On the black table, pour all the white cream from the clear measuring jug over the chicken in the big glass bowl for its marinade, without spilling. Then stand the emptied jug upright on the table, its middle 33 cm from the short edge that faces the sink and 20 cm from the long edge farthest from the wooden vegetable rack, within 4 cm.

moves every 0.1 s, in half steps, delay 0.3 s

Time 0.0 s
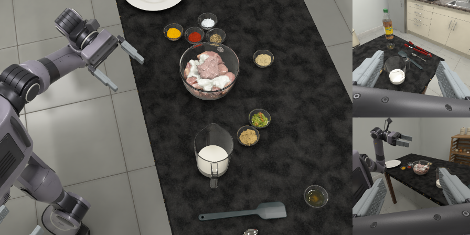C561 R406788343551507586586492450094e342846281 L463794443574529439434514426094e415845501

hold
L505502496502502501500
L513506489504502502500
L529512474509506505500
L544522458513508509500
L560532445519512512500
L570538435524516515500
L576544431526518516500
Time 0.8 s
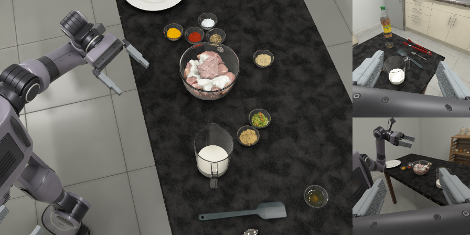C561 R406788343551507586586492450094e342846281 L468796439571533438431515429094e416843502

L577550430527518516500
L573554434529518517500
L571556437529518517500
L565558444529518517500e540338453
L563560447529518517493
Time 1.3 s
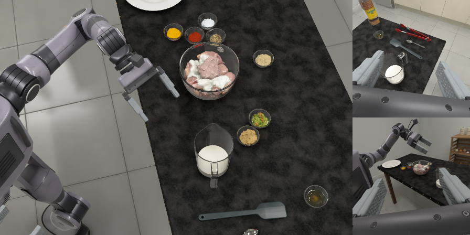C561 R406788343551507586586492449094e342846281 L487807422556557440420520444094e424819507

L559560452529520517500
L556558457530520516487
L550560460530520516500
L543560464529520517494
L540562471529518517500
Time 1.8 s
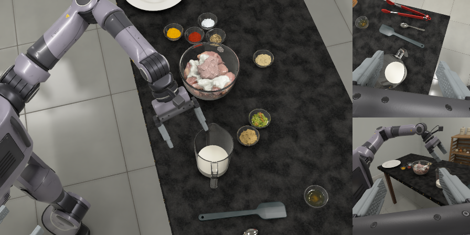C561 R406788343551507586586492449094e342846281 L503822409536579451409519463088e435781494

L538562475529518517494
L532562481529518517500
L530562486529520517497
L522556491527518514500
L513538496516510508500
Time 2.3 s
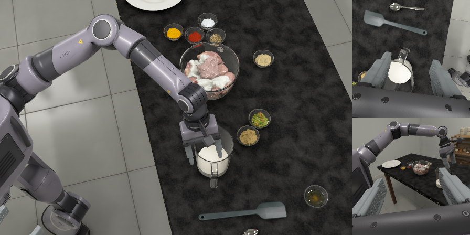C561 R406788343551507586586492449094e342846281 L515838402515594471402511484069e449777465

hold
hold
L500498500501500498500
hold
hold
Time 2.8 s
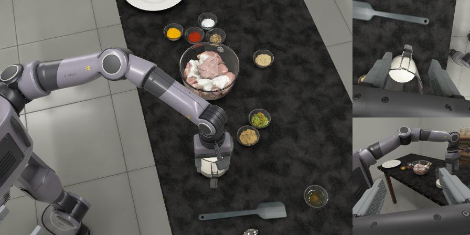C561 R406788343551507586586492450094e342846281 L518847401504599485400503495066e455785446

L501498503
L503492508
L506482519502500496500
L510470532501498494500
L512460542500496491500
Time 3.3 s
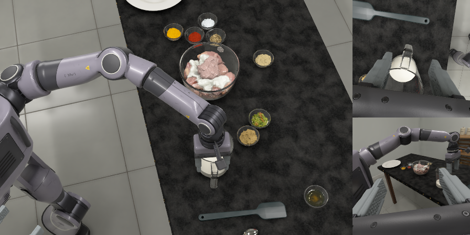C561 R406788343551507586586492450094e342846281 L519847401505599485400504495066e455784446

L513448554501496489500
L510442564502496488500
L507438573503496486500
L502438580500494487500e469462565
L496440581500494487500
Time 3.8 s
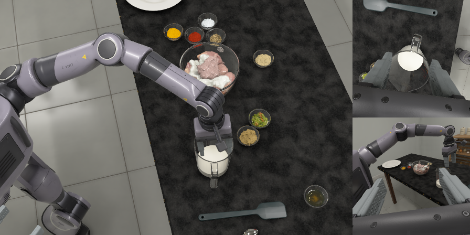C561 R406788343551507586586492450094e342846281 L521837411512598486401511493066e453779453

L492442581498496486500
L485450580496496487500
L479458575495498488500
L473466565495500488500e454500575
L471474552492502489500e454508571
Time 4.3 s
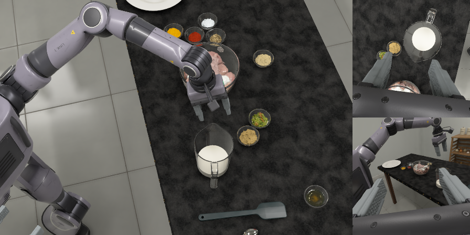C561 R406788343551507586586492450094e342846281 L520821432525596486404524488066e444771471

L468482540490502488500e456520567
L467490528489504490500e462530559
L468494515489506490500e468536553
L471496503489508490500e475538543
L474498493489510490500e482538536
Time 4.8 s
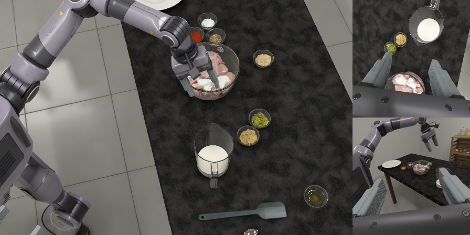C561 R406788343551507586586492450094e342846281 L512815446535591479407533487066e432772491

L475498487491510491500
L477496484491510491500
L481496484492508494500
L485498485494508495500
L489498487496506495500e497512505
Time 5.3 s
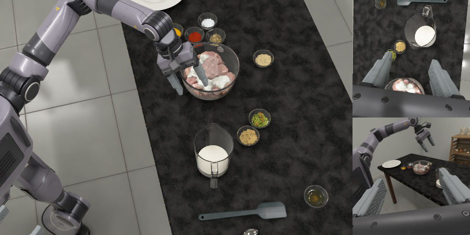C561 R406788343551507586586492450094e342846281 L505814445541585468409541491066e426783503

L493498492
L497498496
hold
hold
L499506502496502500500
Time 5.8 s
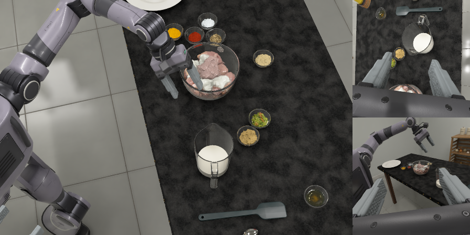C561 R406788343551507586586492450094e342846281 L502813442543582462411544494066e424788506

L496514503491502500500
L495524502487504500500
L494528499484504501500e534664482
L494534495481504502500e530656468
L493552496478504507500
L490568484472506510500
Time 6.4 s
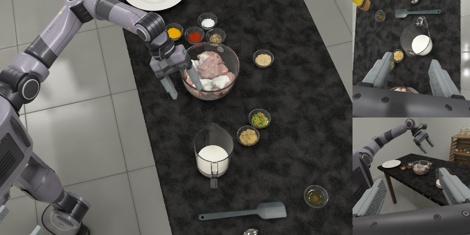C561 R406788343551507586586492450094e342846281 L501817442542579455410544493066e428809505

L496576464476504519500
L505576442489504526500e518524473
L514558430504504527500e546496459
L519544433516502526500e561486444
L527534440522500523500
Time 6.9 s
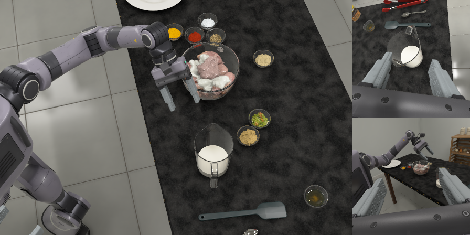C561 R406788343551507586586492450094e342846281 L500831437534572439407534489066e429832500

L532528442527502521500
L535526441531502518500
L538522443535502516500
L541522447536502514500
L545522451535504511500
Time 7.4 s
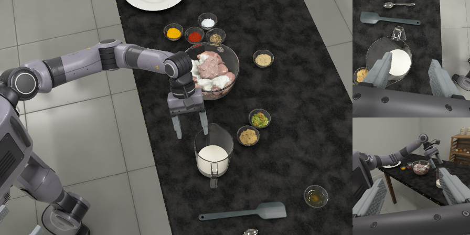C561 R406788343551507586586492450094e342846281 L505842420514585449401513494066e444830483

L544522459534504509500
L540522467529504504500
L533518475524504501500
L526514484515504501500
L515508492509502500500
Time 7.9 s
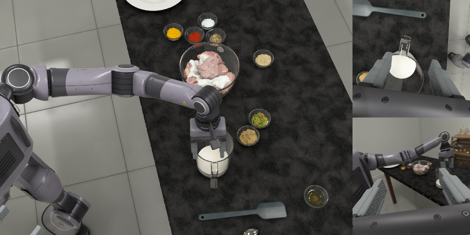C561 R406788343551507586586492449094e342846281 L516848407502598478400502500066e457820454

hold
hold
L502502501500500500500
L500502500
hold
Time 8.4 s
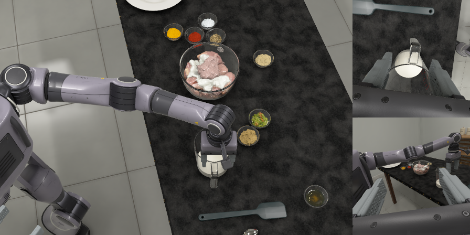C561 R406788343551507586586492450094e342846281 L521850403500600491400500503066e458812439

hold
L498512499
L496526495
L493548492
L492560489
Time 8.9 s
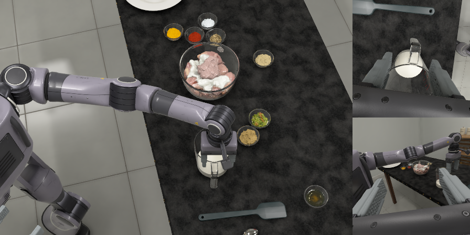C561 R406788343551507586586492450094e342846281 L521850403500600491400500503066e458812439

L491568491
L493566492
L497556494
L498544495
L499526497
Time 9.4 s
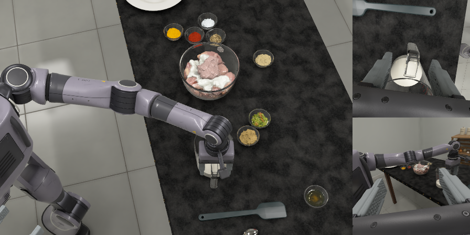C561 R406788343551507586586492450094e342846281 L519863401500600491400500503066e457820441

L500516500
L500506500
hold
hold
L500500500500500500460
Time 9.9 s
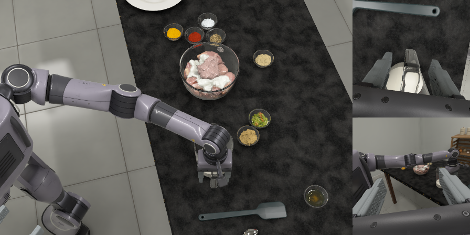C561 R406788343551507586586492450094e342846281 L519873400500600491400500503066e456824440

L500500500500500500460
L500500500500500500460
hold
hold
L500500500500500500464
hold
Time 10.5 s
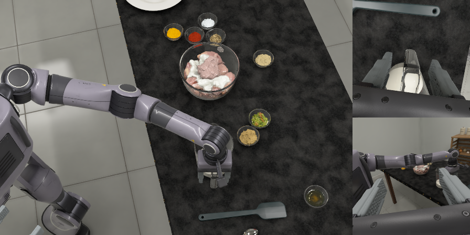C561 R406788343551507586586492450094e342846281 L519873400500600491400500503051e456824441

hold
hold
hold
L500492500
L500482500
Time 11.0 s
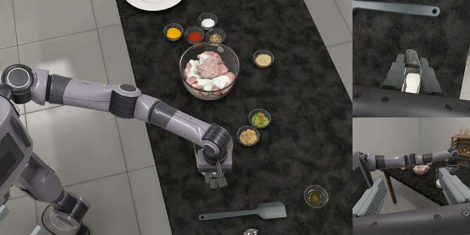C561 R406788343551507586586492450094e342846281 L519873400500600491400500503026e456824440

L501462503
L502444505
L502424510500498500500
L504414518496492500500e504472513
L510410537485486499500
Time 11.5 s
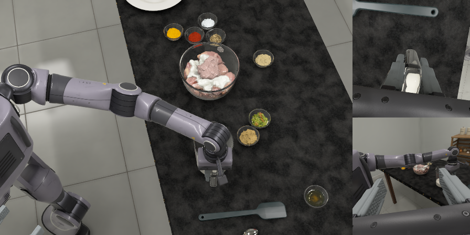C561 R406788343551507586586492450094e342846281 L519868400500600490400500503026e456823441

L514414557476484499500
L516430574472482497500
L519444580471482496500
L522456588469484495500
L523464595467486494500
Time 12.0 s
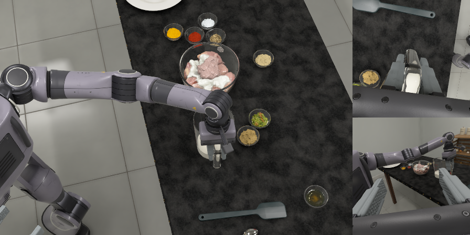C561 R406788343551507586586492450094e342846281 L521847409502597477400500493026e458817449

L525474596470488493500
L525478596470488493500
L520482583476492494500
L516486569482494495500
L511490544488498496500
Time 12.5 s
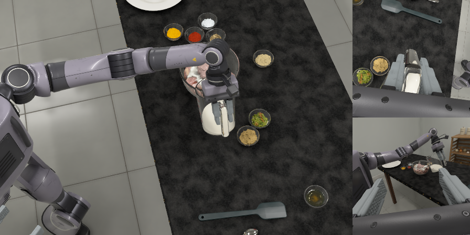C561 R406788343551507586586492450094e342846281 L527838433512586450402501479026e454817468

L506494528492498498500
hold
L500498504500500500500
hold
hold
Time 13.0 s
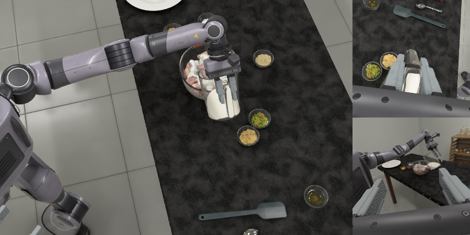C561 R406788343551507586586492450094e342846281 L530836446517577438403501475026e452815474

L500494504496498498500
L502490514488496496500
L502488526479494493500
L503484533473494491500
L503480538472492490500
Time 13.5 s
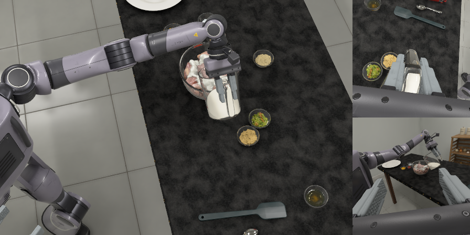C561 R406788343551507586586492450094e342846281 L531836447518575436403501475026e452815475

L501478537472492490500
L499480536473492491500
L499480533475492492500
L500482527480494492500
L498484521481496493500
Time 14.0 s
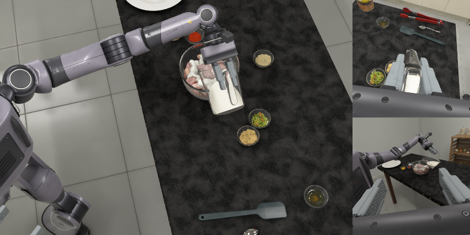C561 R406788343551507586586492450094e342846281 L531832455528555421405502468026e448818482

L498486517483496493500e493514505
L498488517487496495500
L499490515489496494500
L499488515488496494500
L497488514488498494500
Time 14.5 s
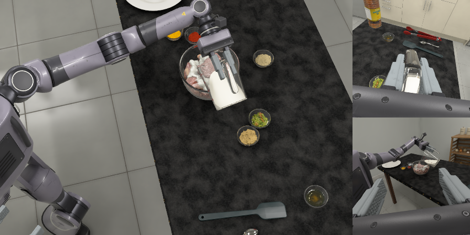C561 R406788343551507586586492450094e342846281 L531828462535538414407502463026e445821486

L496488516487498495500
L496488516487496495500
L496490516488496494500
L497490514488496494500
L496490516488496494500
